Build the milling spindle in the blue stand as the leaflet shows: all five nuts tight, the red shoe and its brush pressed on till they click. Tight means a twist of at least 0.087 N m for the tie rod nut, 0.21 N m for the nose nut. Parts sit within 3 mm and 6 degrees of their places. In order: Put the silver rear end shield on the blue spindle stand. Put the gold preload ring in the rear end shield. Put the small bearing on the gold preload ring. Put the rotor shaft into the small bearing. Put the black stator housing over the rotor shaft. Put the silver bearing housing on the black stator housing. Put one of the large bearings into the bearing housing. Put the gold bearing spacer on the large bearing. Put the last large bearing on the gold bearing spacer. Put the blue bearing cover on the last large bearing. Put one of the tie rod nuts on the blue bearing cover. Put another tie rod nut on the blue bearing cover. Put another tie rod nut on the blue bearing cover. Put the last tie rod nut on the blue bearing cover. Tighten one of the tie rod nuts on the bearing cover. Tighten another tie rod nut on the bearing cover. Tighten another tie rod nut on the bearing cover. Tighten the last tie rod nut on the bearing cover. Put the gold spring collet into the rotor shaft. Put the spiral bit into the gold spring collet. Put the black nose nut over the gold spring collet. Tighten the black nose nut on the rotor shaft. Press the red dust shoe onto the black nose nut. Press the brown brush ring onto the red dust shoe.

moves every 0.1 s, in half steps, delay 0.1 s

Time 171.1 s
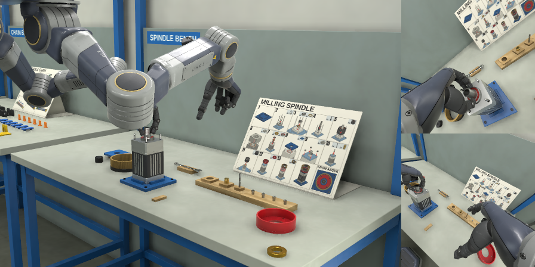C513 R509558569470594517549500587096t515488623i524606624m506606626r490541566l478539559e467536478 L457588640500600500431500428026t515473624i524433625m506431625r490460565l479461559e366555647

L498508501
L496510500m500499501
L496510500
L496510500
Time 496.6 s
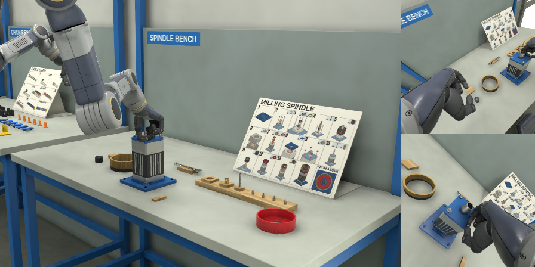C513 R458595629500600500559500581000t518535606i519557607m506543574r490540566l479540560e441553529 L386558693518594471414501449009t518470606i518436608m506457574r490460566l479461559e318542635

Rt501510495m500500497l501500497
R499500496t501511495i502489495m500500497r500500497
R499500496500508500500m500500497r500500497l501501498
R498502494500544500500m500500497l500500498
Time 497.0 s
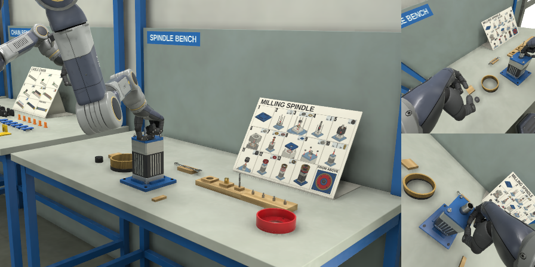C513 R458594629500600500561500579000t517536606i519557607m506543570r490540562l479540556e441553529 L386558693518594471414501449009t518470606i518436608m506457574r490460566l479461559e318542635

R498502494500580500500m500500497r500500497l500500498
R496502495500596500500
R496502495499598498500m500500497r500501497l500501498e521474590
R497502497499598498500
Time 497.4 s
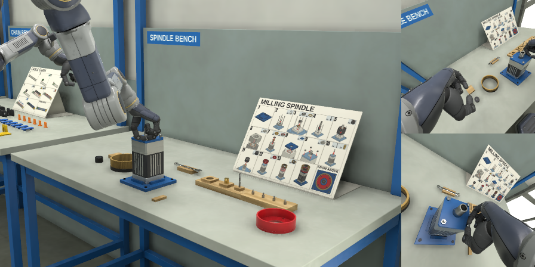C513 R458594628500600500597500526000t517536606i520557607m507543566r490540559l479540554e444550543 L386558693518594471414501449009t518470606i518436608m506457574r490460566l479461559e318541635

R497502497500600500500m500500497l500501498
R497502499500600500500i501489494m500501498r499501498l500501498
R497502499500598500500
R497502499500598500500
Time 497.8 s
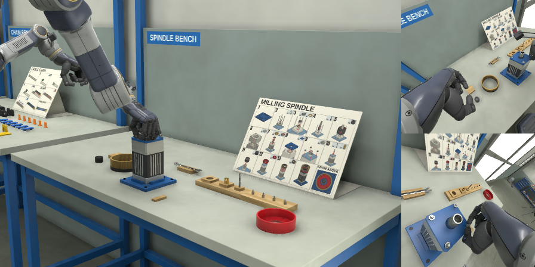C513 R457594629501600500589499454000t517536606i519556607m507544563r490541557l478542552e441542563 L386558693518594471414501449009t518470606i518436608m506457574r490460566l479461559e318541635

R497500499501590502500t502508496i502492496r500501500
R497500499501558502500t500502499i500498499r500500501
R499500498500524500500t500499500i500501500
R499498498500504500500t500497500i499502500
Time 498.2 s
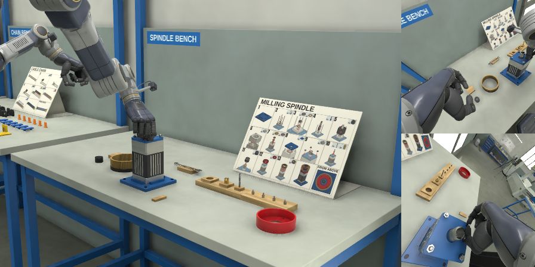C513 R457595629501600500560499420000t517536605i519557607m507544563r490541557l478542552e438536573 L386558693518594471414501449009t518470606i518436608m506457574r490460566l479461559e318541635

R499496498501490502500t500496501i499504500
R501496497501468502500t500496500
R502498495500444500500t500499500e519526461
R502500495500420500500i499502500m500499505r500499503l500498503
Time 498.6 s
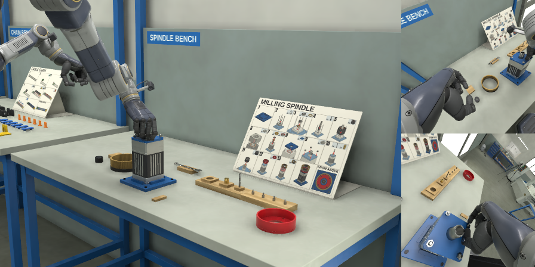C513 R457594629500600500577500436006t517531606i518561607m507544563r490541557l478542551e440539568 L386559693518594471414501449009t518470606i518436608m506457574r490460566l479461559e318542635

R502500495500404500500t501500500i500502500m500499507r500497503l500499503
R500498496502398499500m500499507r500499506l501497504
R501498497502396499500t501504501i501496501m500500507r500500507l501499506e517534402
R501500497500396500500t500504501
